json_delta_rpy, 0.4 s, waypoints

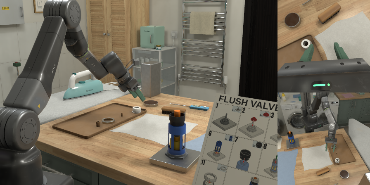R 759 -121 970, 47 -37 -80, -61 -79 1, 60. Base. Camera -639 -662 1395, 90 35 -26, 36 -93 -1

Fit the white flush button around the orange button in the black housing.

{"arm": {"position": {"x": 64.6, "y": 50.9, "z": -36.3}, "rotation": {"roll": 0.2, "pitch": -0.2, "yaw": 6.8}}, "base": {"forward": -0.2, "left": -0.1, "turn_left": 0.0}}
